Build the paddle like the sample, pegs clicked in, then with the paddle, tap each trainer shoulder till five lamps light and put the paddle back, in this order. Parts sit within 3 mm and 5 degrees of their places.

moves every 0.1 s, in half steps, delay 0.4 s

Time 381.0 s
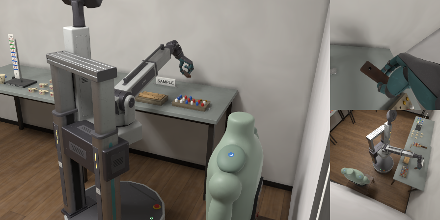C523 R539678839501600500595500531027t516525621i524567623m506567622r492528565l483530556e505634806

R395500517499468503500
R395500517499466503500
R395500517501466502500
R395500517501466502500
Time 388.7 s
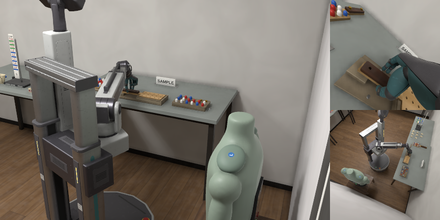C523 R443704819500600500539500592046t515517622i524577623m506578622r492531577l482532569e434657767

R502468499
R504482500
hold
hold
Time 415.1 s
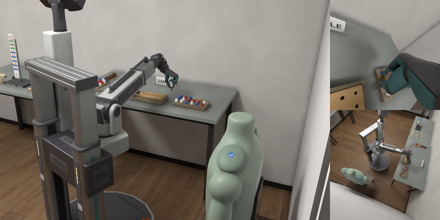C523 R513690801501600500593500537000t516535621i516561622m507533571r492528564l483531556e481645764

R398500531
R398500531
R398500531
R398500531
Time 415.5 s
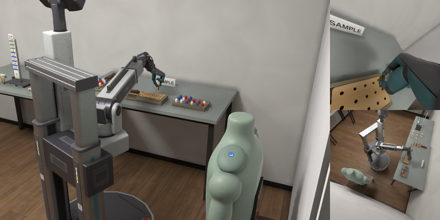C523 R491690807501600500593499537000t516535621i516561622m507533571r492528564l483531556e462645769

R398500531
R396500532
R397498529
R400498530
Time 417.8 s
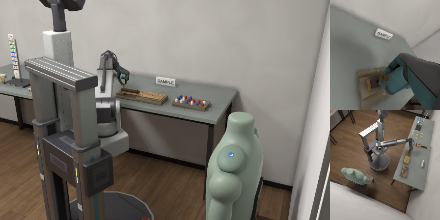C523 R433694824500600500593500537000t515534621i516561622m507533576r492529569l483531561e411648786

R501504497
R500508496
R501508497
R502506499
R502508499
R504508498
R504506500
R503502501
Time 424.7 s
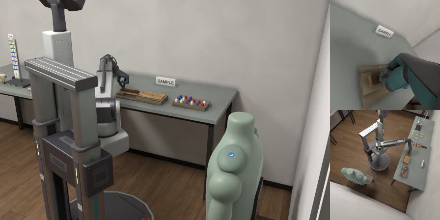C523 R432699822501600500593499537000t517542621i523553621m507534580r491529574l482532567e411653784

R521482493t500491500i491517499
R539476488i498503500
R567482479t500499500i500496500
R590494472i501494500
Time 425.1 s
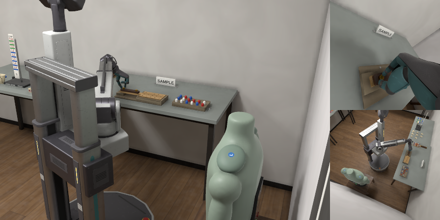C523 R432699823500600500593500537004t515531622i515566623m507536584r491531578l482532570e411653784

R605500465
R608500464
R609500466
R609500466
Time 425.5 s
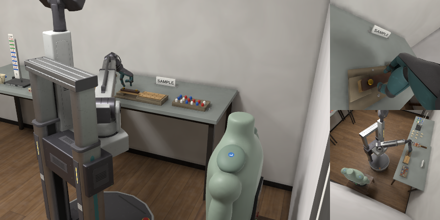C523 R442696819500600500593500537015t515525622i514572623m506536587r491531578l482532570e417650782

R607500467
R607500465
R608500464
R609500466
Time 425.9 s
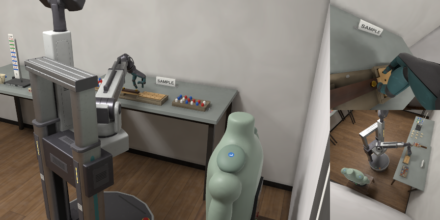C523 R464696812500600500593500537013t515525622i515570623m506536587r491531578l482532570e435650775

R609500466
R607502465
R608502464
R608500464
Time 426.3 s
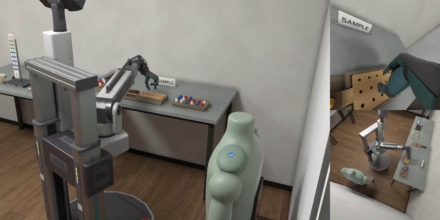C523 R486696805499600500593501537013t515525622i515570623m506536587r491531578l482532570e453650768

R607500467
R599502468
R578516474
R551532483
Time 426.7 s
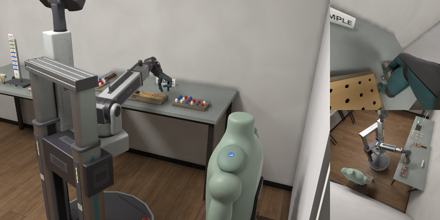C523 R508696798499600500593501537013t515525622i515570623m506536587r491531578l482532570e472650762

R527542491
R510542498
R502532499
R500522500
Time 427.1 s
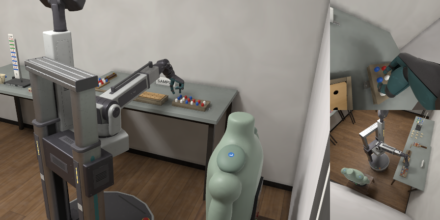C523 R526698792499600500593501537013t515525622i515570623m506536587r491531578l482532570e488651758

R500510500
hold
hold
hold
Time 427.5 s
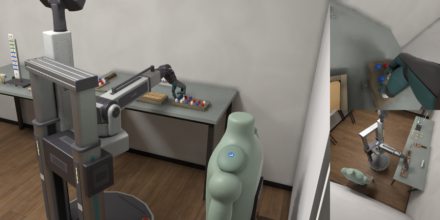C523 R528706791500600500593500537013t515525622i515570623m506536587r491531578l482532570e491657757

Rt500503500i501494499
Rt500506500i501492499
R502498499t500509500i500494499
Rt500509500i500495499
Rt500504500i501495499
Rt500499500i500503501
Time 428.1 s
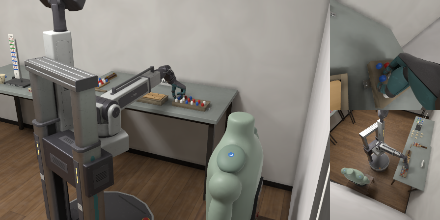C523 R528706791500600500593500537012t515526622i515568623m506536587r491531578l482532570e490659757

Rt501506497i501500500m501500499r500500498l501500499
Rt502512495i501493498m501498496r500499496l501499496
Rt502516494i502486497r500499496l502499496
Rm500498496r500499496l502499496
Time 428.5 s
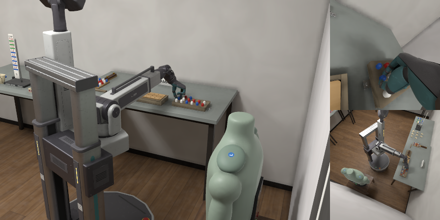C523 R528706791500600500593500537001t515533622i516562622m506536587r491531578l482532570e491658757

R502488499t501512496m500498496r500499496l502500496
R500472500t501514495i502484495m500498496r500499496l501499496
R498452501t501516495i501485496m500499496r500499496l501499496
R493442505m500499496r500499496l500499496
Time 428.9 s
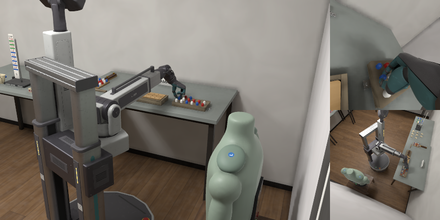C523 R528706791500600500593500537000t516537620i516563622m507535584r492531575l482532567e491658757

R465452514i502485496m500499496r500499496
R433470527m500499496r500499496l500500498
R413486536t502516493m500499496r500500496l500501498
R409498537
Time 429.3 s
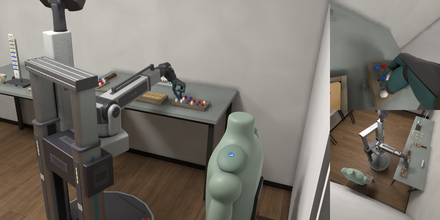C523 R528701791500600500593500537000t515537621i516562622m507533579r492529571l484531562e490654757

R416504532m500500497r500500497
R431510526
R459520517m500501498r500500497
R484532509
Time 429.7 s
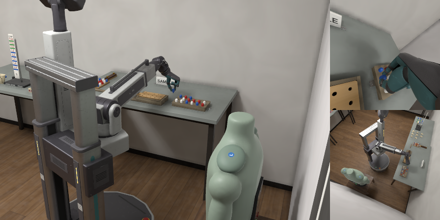C523 R516693796500600500593500537000t515536622i516562622m507532574r492528567l483530558e480648761

R499530503
R502520499
hold
R502502499
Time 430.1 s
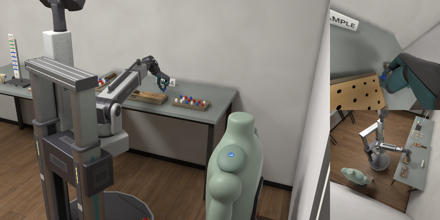C523 R501695802501600500593500537000t515537622i516562622m507532571r492528565l483531557e468650765

hold
hold
hold
hold
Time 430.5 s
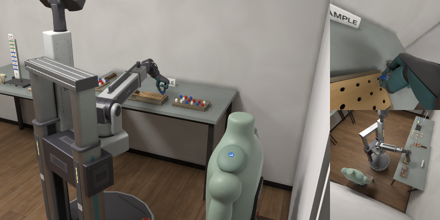C523 R501700802500600500593500537000t515537622i516562622m507532570r492528564l483531556e468653765

hold
R502502504
R501504508
R501504508
R502504504
R502504499
R502506499
R502506499
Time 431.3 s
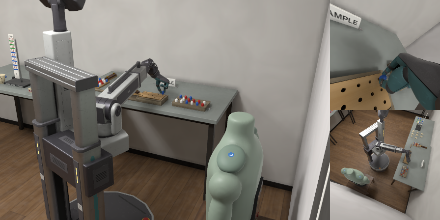C523 R501700803500600500593500537000t515537622i516562622m507532570r492528564l483531556e468654766

R502506499
hold
hold
R502508499t502519492i503482495
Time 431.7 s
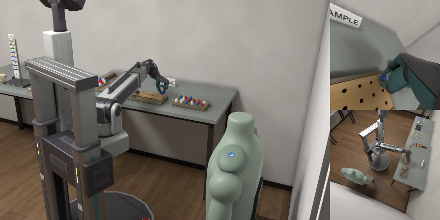C523 R501701803500600500593500537000t515537622i516562622m507532570r492528564l483531556e468654766

R499510498t503524489i504476492
R499512498t503525488i504475491
R502512499
R502514499t504523489
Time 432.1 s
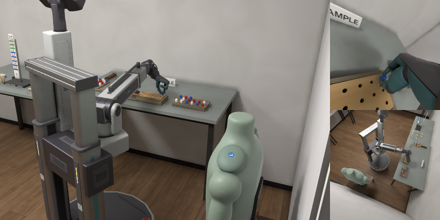C523 R501702803500600500593500537000t515537621i516562622m507532570r492528564l483531556e468655766

R502516499t507522490
R502518499
R504518498
R504518498t510521490i498475490
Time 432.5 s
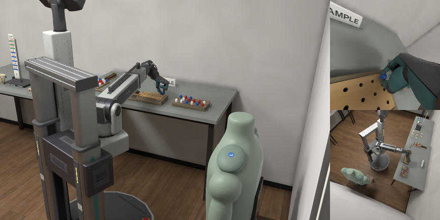C523 R500703803500600500593500537000t512539620i521561623m507532570r492528564l483531556e467656766

Rt507521490i498477491
hold
hold
R503510497
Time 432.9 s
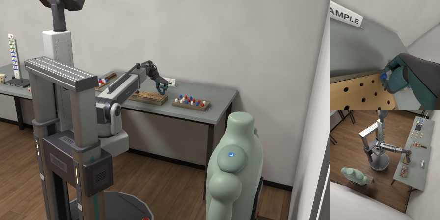C523 R500703803500600500593499537000t510540620i522561623m507532570r492528564l483531556e467656766

R503506497t508519492i500480493m500500499
R504504498t508517493i500482494
R504502498t509516494i501483495
hold
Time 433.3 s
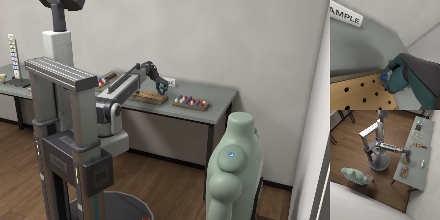C523 R500704804500600500593499538000t509540620i519561622m507532570r492528564l483531556e467657766

Rt508516494i501484496
Ri500485496
Rt507516494i500486496
Rt507516494i501487496
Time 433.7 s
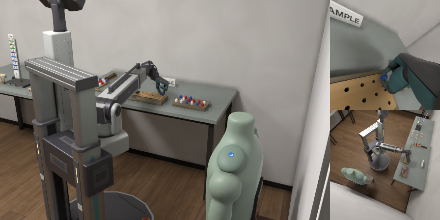C523 R500704804500600500593500537000t509538621i518562622m507532570r492528564l483531556e467656766

Rt506515494
Rt505511496i501491498
Rt502504499i500497499r500500499
Rt500499500i499500500r500500499
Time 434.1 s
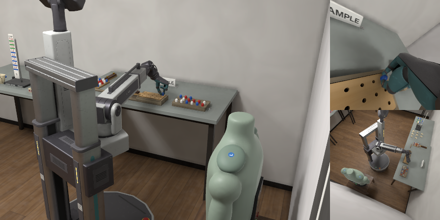C523 R500704804500600500593500537000t509537621i517561622m507532570r492528564l483531556e467656766

Rr499500500
Rt501499500i499500500r499500500
Ri500501500r500500499
Rt500497500i500502500r500500499
Rt502492500i500506501m500500504r500500503l500500504
Rt504491500i499508500m500501507r500499505l500500505
Rt505494500i499504500m500503512r500502509l500500509
Rt503498501i499500500l500500505
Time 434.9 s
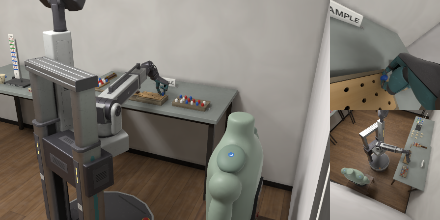C523 R500704803500600500593500537000t509535621i516564623m507532570r492528565l483531557e467657766

Rt502500501r499501504l500500505
R502496499m499501503r499501503l500500504
R502478499m499501505r500501503l500502505
R508462499t501500500r500501502
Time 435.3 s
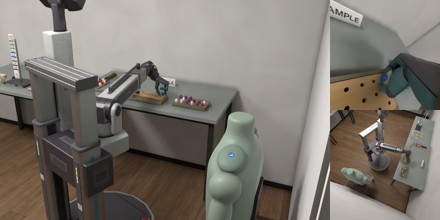C523 R500704803500600500593500537011t513527621i515570623m507534579r492529572l483531564e467657766

R538460497r500501501l500501502
R571468494l500500502
R594484492
R602494490
